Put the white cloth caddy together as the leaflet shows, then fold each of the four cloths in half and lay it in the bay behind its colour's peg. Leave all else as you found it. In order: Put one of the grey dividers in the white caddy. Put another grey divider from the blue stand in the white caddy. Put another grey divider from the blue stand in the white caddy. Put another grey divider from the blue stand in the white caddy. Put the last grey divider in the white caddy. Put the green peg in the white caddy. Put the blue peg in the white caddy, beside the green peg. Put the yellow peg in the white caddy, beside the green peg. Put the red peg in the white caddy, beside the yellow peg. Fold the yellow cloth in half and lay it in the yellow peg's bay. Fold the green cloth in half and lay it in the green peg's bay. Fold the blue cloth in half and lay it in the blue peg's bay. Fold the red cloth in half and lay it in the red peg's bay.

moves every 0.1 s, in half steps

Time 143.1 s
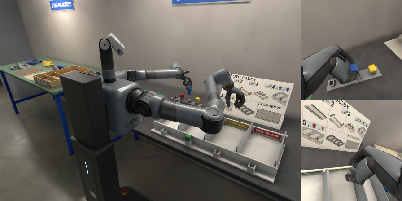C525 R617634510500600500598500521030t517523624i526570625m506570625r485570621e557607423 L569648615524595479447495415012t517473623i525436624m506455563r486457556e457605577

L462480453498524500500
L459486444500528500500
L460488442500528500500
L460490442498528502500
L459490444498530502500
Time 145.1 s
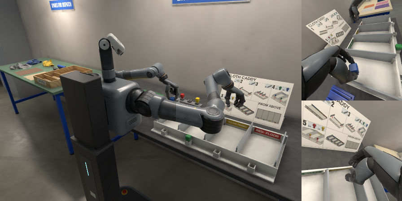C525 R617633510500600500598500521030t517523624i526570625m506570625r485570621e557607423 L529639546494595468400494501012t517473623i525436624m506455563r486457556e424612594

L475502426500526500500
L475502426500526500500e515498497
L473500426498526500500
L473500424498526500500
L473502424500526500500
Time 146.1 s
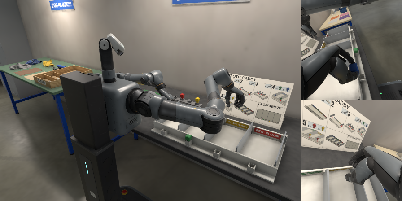C525 R617633510500600500598500521030t517523624i526570625m506570625r485570621e557607423 L515642507481595475411494545012t517473623i525436624m506455563r486457556e435615589

L495550485
L497552495
L498546500498500500500
L500538500
L500530500
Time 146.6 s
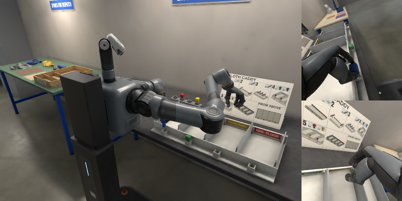C525 R617633510500600500598500521030t517523624i526570625m506570625r485570621e557607423 L514655505480595475412494548012t517473623i525436624m506455563r486457556e434621588

L500516500
hold
L500500500
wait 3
L498502500500498500500
L498504500502496500500
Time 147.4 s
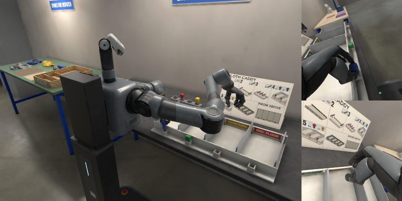C525 R617633510500600500598500521030t517523624i526570625m506570625r485570621e557607423 L514657505480595475412494547012t517473623i525436624m506455563r486457556e434623587

L498504500502496500500
L500502500500496498500
L500504500500496498500
L498508500
L498510500
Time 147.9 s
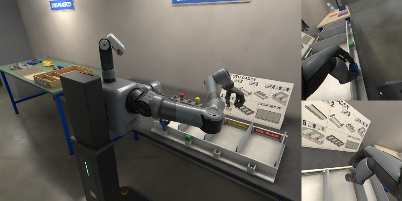C525 R617633510500600500598500521030t517523624i526570625m506570625r485570621e557607423 L514659505482595475410495544012t517473623i525436624m506455563r486457556e433624587

L500510500
L500510500
L500512500
L500512500
L500512500
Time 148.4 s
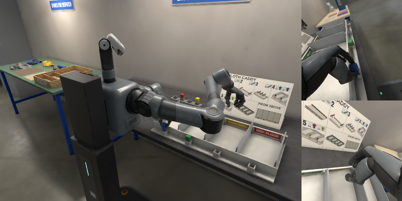C525 R617633510500600500598500521030t517523624i526570625m506570625r485570621e557607423 L514662505482595475410495544012t517473623i525436624m506455563r486457556e432625587

L500510500
L500510500
L500510500t505482495
L500510500
L498512500
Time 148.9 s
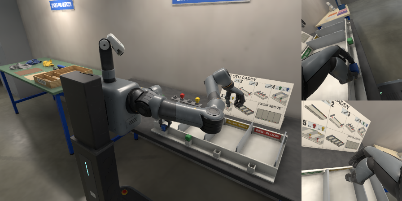C525 R617633510500600500598500521030t517523624i526570625m506570625r485570621e557607423 L514665505482595475410495544012t517474623i525436624m506455563r486457556e432626586

L498512500
L500512500
L500510500
L498510500
L500500500
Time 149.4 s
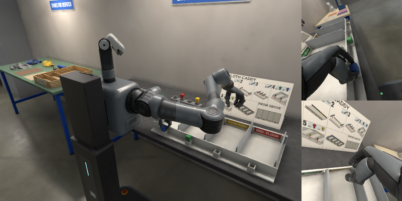C525 R616633510500600500598500521030t517523624i526570625m506570625r485570621e557607423 L514667505482595475410495544012t518474623i525436624m506455563r486457556e432627586

hold
hold
hold
hold
hold
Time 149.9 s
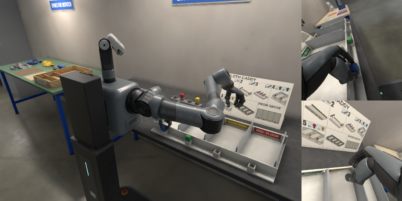C525 R617633510500600500598500521030t517523624i526570625m506570625r485570621e557607423 L514667505482595475410495544012t518474623i525436624m506455563r486457556e432627586

hold
Rt500498500i500503501m500499499
Rt500489501i501513502m500488491r501493496
Rt499476501i502524501m500479476r502478483
Rt500471499i502526499m500477460r502471462 Lt503482495
Rt500475497i502521497m500488463r501480455
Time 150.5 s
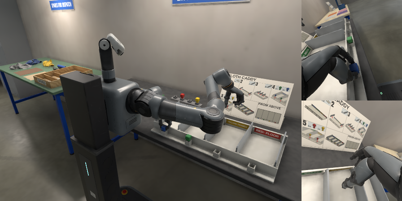C525 R617633510500600500598500521058t516497624i528598626m506545590r487542591e557607423 L514667505482595475410495544012t518474623i525436624m506455563r486457556e432627586

Rr500494470
Rm500499491r500501486
Rm500499497r500500494
Rt501500500i500496501r500500496 Lt503484496i499515495
Rt500506502i499490501 Lt501493498i499507498
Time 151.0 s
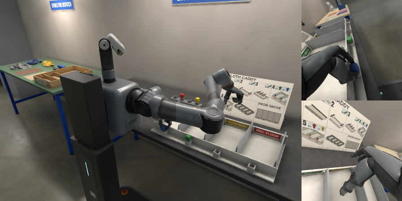C525 R617633510500600500598500521068t517488622i529602625m506543575r487540567e557607423 L514666505482595475410495544012t517474623i525436624m506455563r486457556e432627586

Rt500511502i499487501 Lt500501500i500499500
Rt500514501i499488500 Lt500501500
Rt500512500i499489500 Lt500501500i500499500
Rt500509500i499489500 Lt500502500i500498500
Rt500511500i499490500 L498500500t500504500i500496500
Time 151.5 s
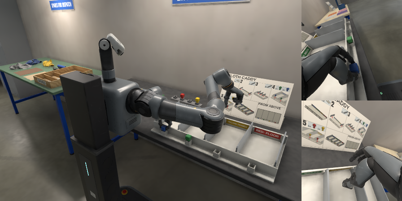C525 R617633510500600500598500521040t517506624i527582625m506543575r487541567e557607423 L514667505482595475410495544016t517477623i525433625m506455563r486457556e432627586

Rt500511500i500496500 Lt500509500i501489500m500501505r500502504
Rt500499500i500499500 Lt500509500i501489500m500502507r500503506
Rt500507499i499489498m500500498r500500499 Lm500502507r500502508
Rt500499500i500498500m500501500r500499500 Lm500500506
Rt500503500m500500501 Lm500499504r500500504
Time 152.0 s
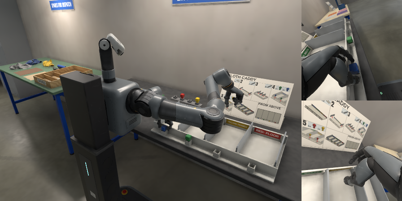C525 R617633510500600500598500521029t517514624i526574625m506544574r487540566e557607423 L514667505482595475410495544030t517486623i526421625m506457573r487460565e432627586

Rt500501500m500500501r500500501 Lm500499503
hold
Lr500500501
L500488500
L500474500
R495500505 L500456500
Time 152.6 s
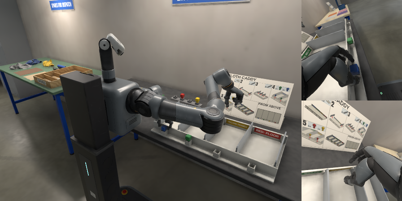C525 R617633510500600500598500521029t517515624i526577625m506544575r487540567e557607423 L514664505482595475410495544031t517486623i526421625m506456575r487460567e432626586

R489500514500498500500 L500442500
R484500523500494500500 L498430502
R479500529500494500500 L498420502
R474500534500494500500 L496422511502498500500
R471502539500492500500 L491434525502496500500
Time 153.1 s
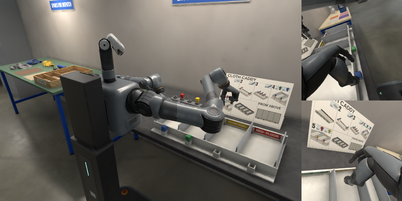C525 R612634517500600500597500525029t517515624i526577625m506544575r487540567e558609426 L513645506482595475410494543031t517486623i526421625m506456575r487460567e435617589

R468502545500490500500 L484452544504494499500
R463500550500490500500 L476468565507492497500
R460500554500490500500 L472480578507490495500
R460502554502490500500 L469484582507490495500
R460502554502488500500 L471484582509488497500
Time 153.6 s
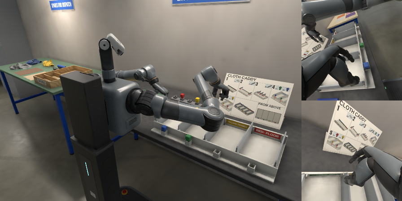C525 R602634530500600500594500534029t517515624i526577625m506544575r487540567e561613436 L507636524488597479407496535031t517486623i526421625m506456575r487460567e420613595

R460502554500488500500 L471486582509488497500
R462502554500490500500 L471486582509490496500
R462502554500490500500 L471486584509490496500
R460502554500490500500 L467488583507488497500e427476499
R460502554502488500500 L464490579506488499500
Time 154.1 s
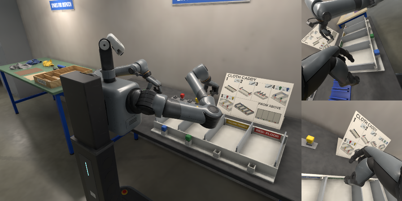C525 R591635545500600499590500544029t517515624i526577625m506544575r487540567e563617448 L499632547494599486403497524031t517486623i526421625m506456575r487460567e399608596

R462502552502488500500e502502543 L462492576507488497500
R464502552500490500500 L456496575506486499500
R468504555500490500500 L452498575506486499500
R476506557500490500500 L450500574506486499500
R485508558502492498500 L450500574506486499500
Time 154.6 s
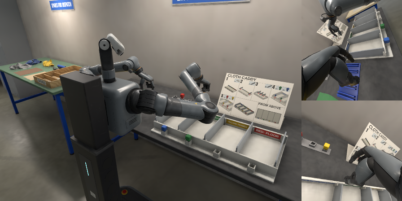C525 R582636561500600499585501553029t517515624i526577625m506544575r487540567e563618461 L486631569497600491401498511031t517486623i526421625m506456575r487460567e377602591

R495510560502492498500 L450500572506486501500
R501512563500492500500 L450500572506486501500
R505514564500494500500 L452500573506486499500
R509516565502494500500 L450500574506486499500e451444457
R509514563502494500500 L450500572506486499500
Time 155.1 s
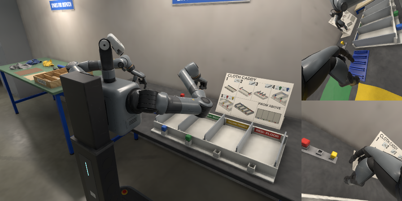C525 R583640578500600499581501558029t517515624i526577625m506544575r487540567e560619477 L473631589499600496400499498031t517486623i526421625m506456575r487460567e361590580

R509514563502494498500 L456498565504488499500
R511516563502494498500 L461500558504490501500
R511518563500494498500 L469500547504492501500
R509518561500494500500 L477500537504492499500
R509524552502494500500 L486500522
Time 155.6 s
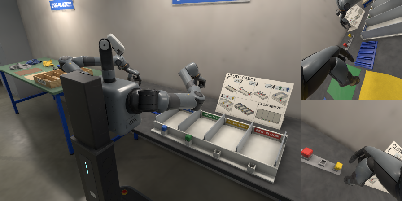C525 R585644596499600499578501563029t517515624i526577625m506544575r487540567e554616492 L463631604500600500401500488031t517486623i526421625m506456575r487460567e355579572

R509532542
R509538530502498498500
R508542522
R506542513
R505538507
